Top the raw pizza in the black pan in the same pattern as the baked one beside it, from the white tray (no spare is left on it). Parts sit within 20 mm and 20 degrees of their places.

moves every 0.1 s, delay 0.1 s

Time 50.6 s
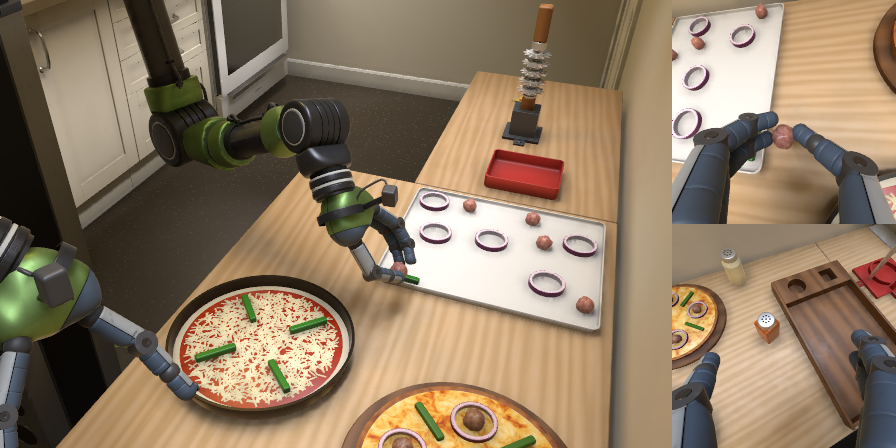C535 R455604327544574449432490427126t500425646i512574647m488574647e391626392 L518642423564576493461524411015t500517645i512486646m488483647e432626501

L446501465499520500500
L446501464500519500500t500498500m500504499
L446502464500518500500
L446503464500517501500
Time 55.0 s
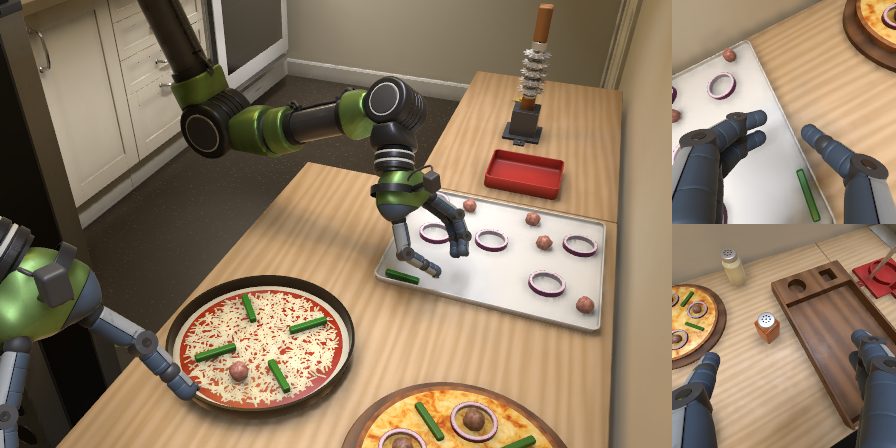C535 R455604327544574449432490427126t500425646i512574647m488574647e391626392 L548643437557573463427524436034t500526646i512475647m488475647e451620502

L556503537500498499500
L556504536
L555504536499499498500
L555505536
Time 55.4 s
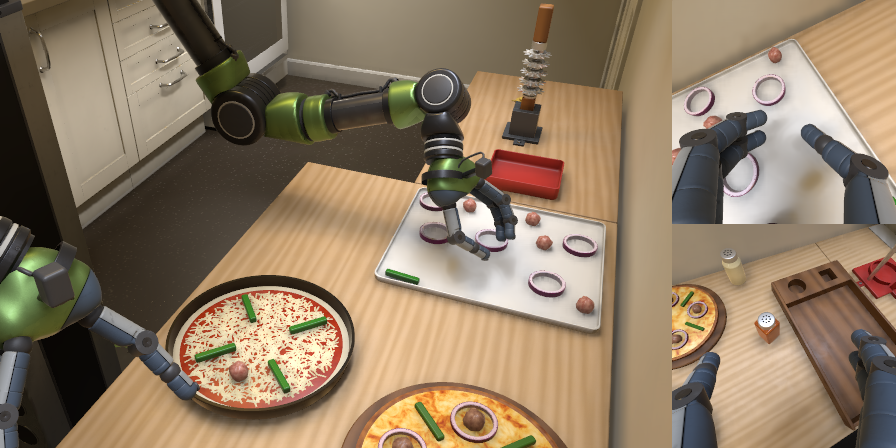C535 R455604327544574449432490427126t500425646i512574647m488574647e391626393 L566645448558573463428524435034t500526646i512475647m488475647e465613504

L552505535
L548505532
L538504526500499500500
L528503519
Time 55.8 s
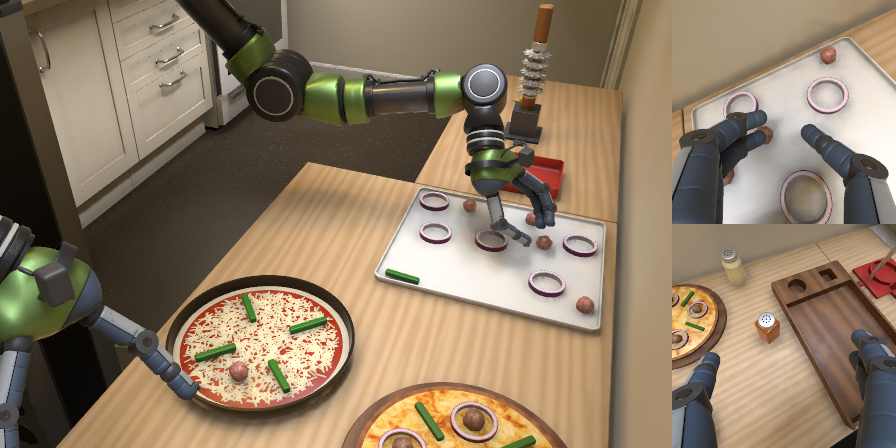C535 R455604327544574449432490427126t500425646i512574647m488574647e391626393 L584647460558572462428524435034t500526646i512475647m488475647e479603507

L515501511
hold
hold
hold
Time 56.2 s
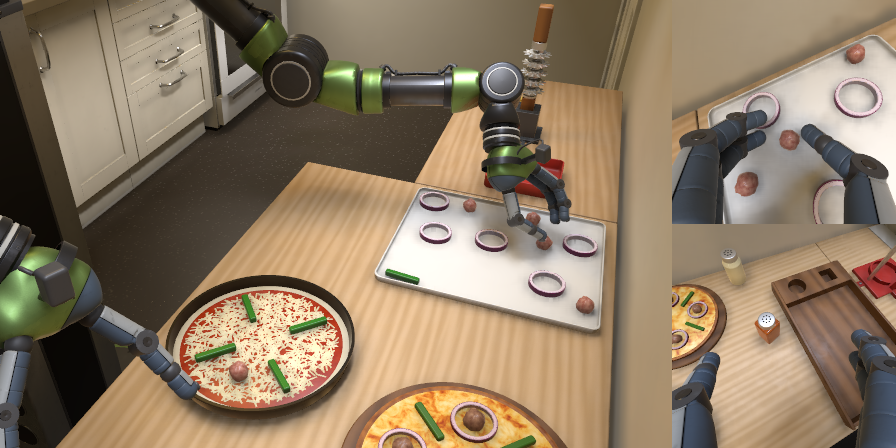C535 R455604327544574449432490427126t500425646i512574647m488574647e391626393 L588647462559572463429524434034t500526646i512475647m488475647e482599508

L499499500
hold
L499503500
L499509500
L499514501
L499514501
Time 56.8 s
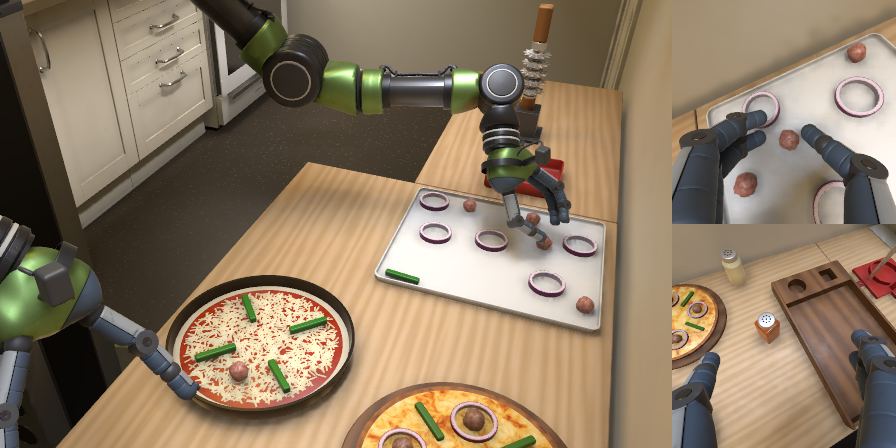C535 R455604327544574449432490427126t500425646i512574647m488574647e391626393 L588649462558572463428524434034t500526646i512475647m488475647e483599508

L499512501
L499508501
L499506500t500494500i500508500m500506500
L499504500i500510500
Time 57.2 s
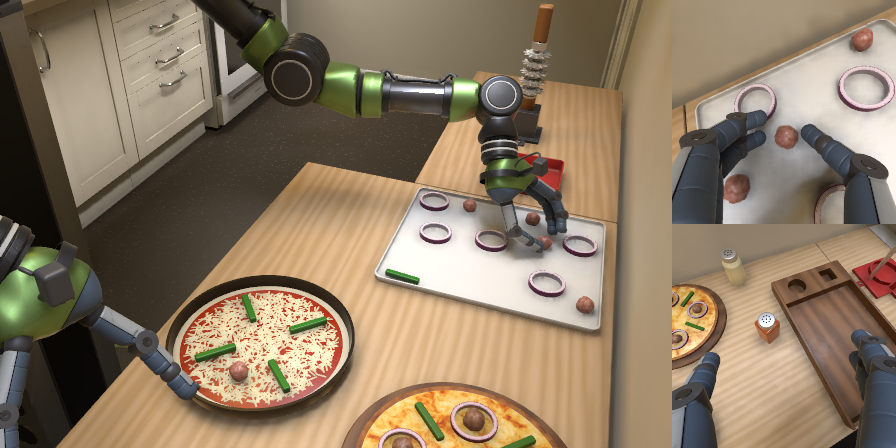C535 R455604327544574449432490427126t500425646i512574647m488574647e391626393 L588654462559572463428524434033t500526646i512475647m488475647e483599508

Lt500494500i500505500m500506500
L498501501t500494500i500505500m500506500
Lt500497499i500502499m500503499
Lt500495498i500504499m500504498
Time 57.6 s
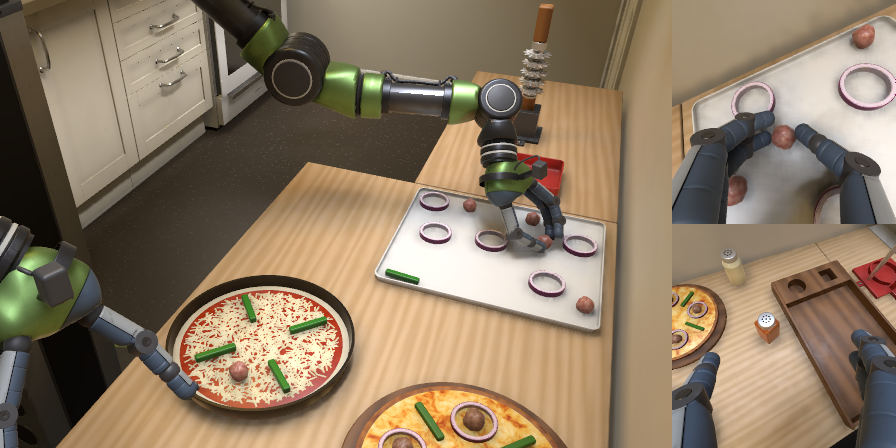C535 R455604327544574449432490427126t500425646i512574647m488574647e391626393 L588654462559572463429524434018t500518646i512483647m488482647e483599508

Lm500504498
L499496501t500498499m500504499
L499488500
L494480497
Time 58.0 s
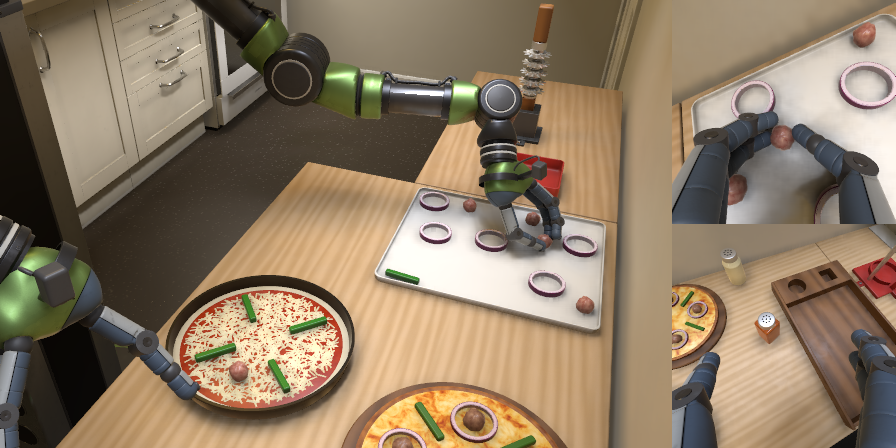C535 R455604327544574449432490427126t500425646i512574647m488574647e391626393 L588654462558572463428524434015t500517645i512486646m488482647e483599508

L485476490t500498500
L471477482
L459481473
L450485468500501499500
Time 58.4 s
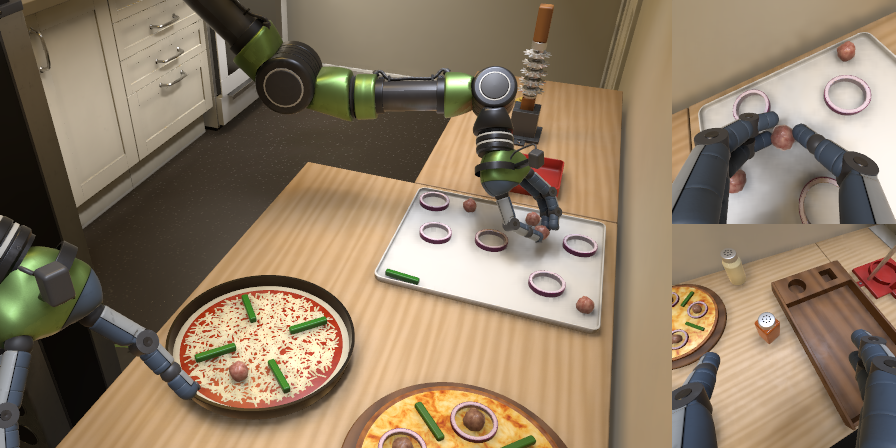C535 R455604327544574449432490427126t500425646i512574647m488574647e391626393 L580646457559572463429524434015t500517645i512486646m488482647e475606506

L446489464
L444492464
L443494463500501500500t500497499
L443495463i500501500m500504499
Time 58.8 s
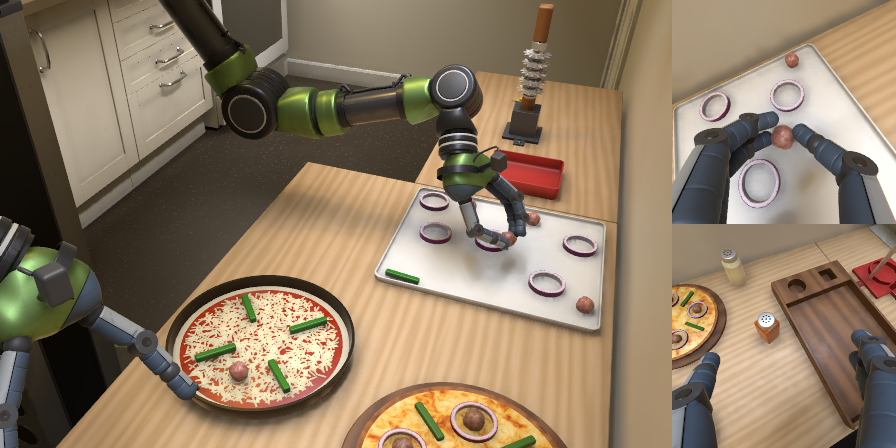C535 R455604327544574449432490427126t500425646i512574647m488574647e391626393 L563643446559572463428525435015t500517645i512486646m488482647e460616503

L443496463500502500500
L443498463t500498499
L443499464
L443500463499501501500
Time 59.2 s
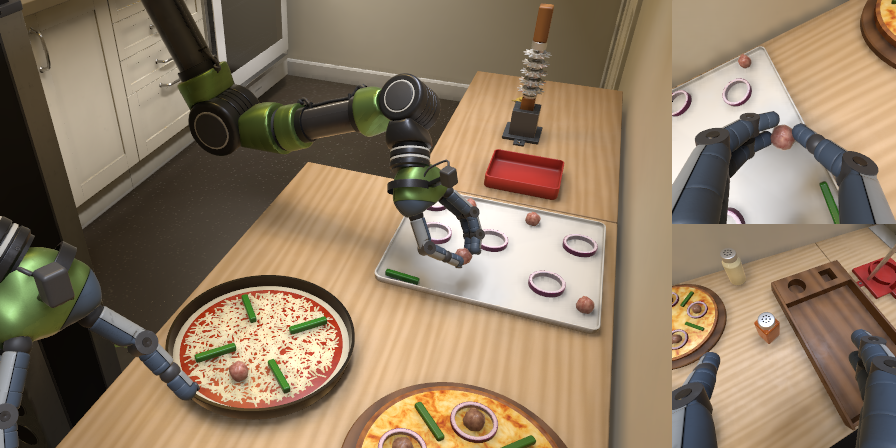C535 R455604327544574449432490427126t500425646i512574647m488574647e391626393 L540642430558572462427526436015t500517645i512487646m488482647e447622501

L444500463
L444501463
L443502464500501500500
L443503464
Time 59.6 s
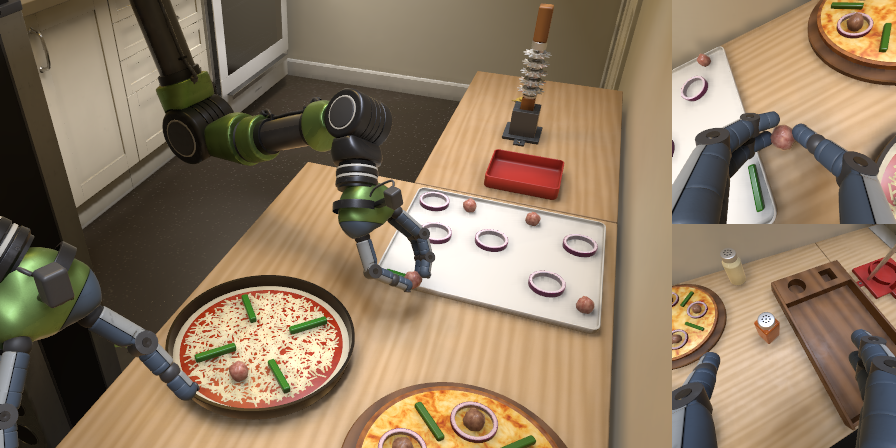C535 R455604327544574449432490427126t500425646i512574647m488574647e391626393 L520642417558572462427525437015t500517645i512487646m488482647e437625501

L443504464
L445505465499501500500
L448506466
L455506471
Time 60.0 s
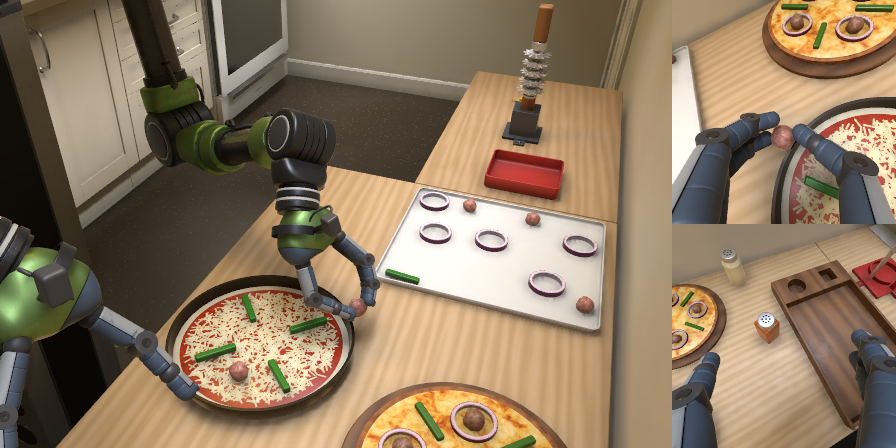C535 R455604327544574449432490427126t500425646i512574647m488574647e391626393 L503644405558572461426525437015t500517645i512487646m488482647e429626500

L465505478
L477503486
L488501494
hold
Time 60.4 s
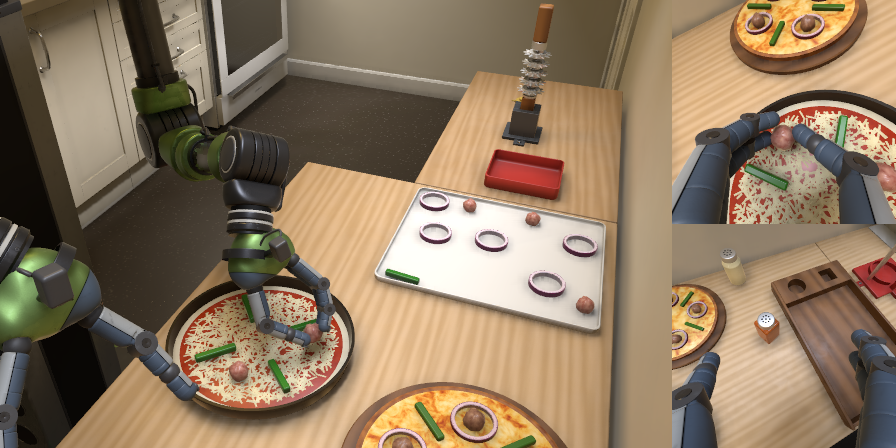C535 R455604327544574449432490427126t500425646i512574647m488574647e391626392 L491646398558572461426525437015t500517645i512487646m488482647e427626500

L499500501
hold
hold
L500506501
L500512501
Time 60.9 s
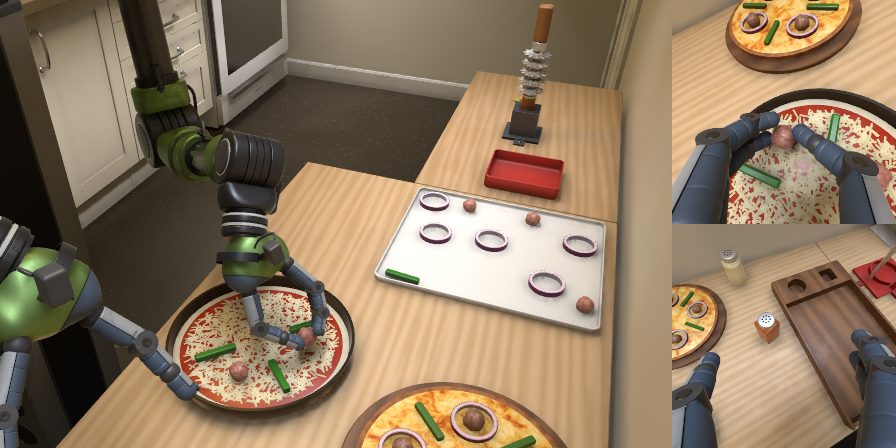C535 R455604327544574449432490427126t500425646i512574647m488574647e391626393 L491646397557572461426525437015t500517645i512487646m488482647e427626500

L500515502
L499514502
L499511502
L499507501m500503499
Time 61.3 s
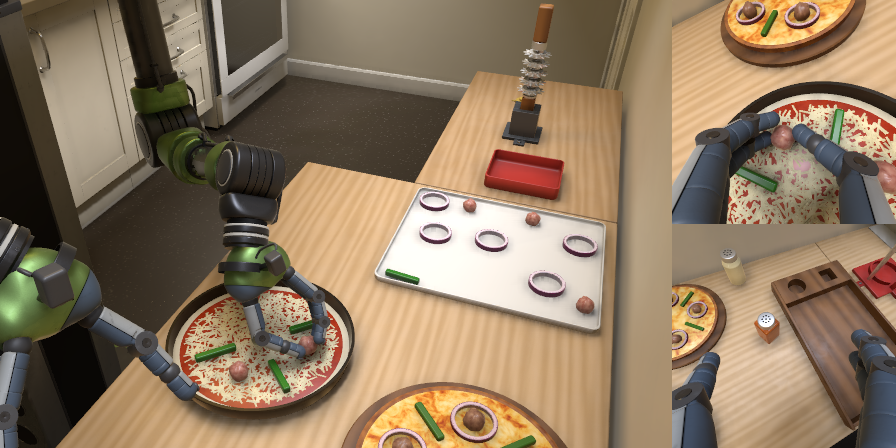C535 R455604327544574449432490427126t500425646i512574647m488574647e391626393 L491651397557572461426525437015t500517645i512487646m488482647e426627501

Lt500499500m500501500
L500498501t500501500i500499500m500499500
L500497501t500502500i500497500m500498500
L500495501t500504500i500496500m500497500
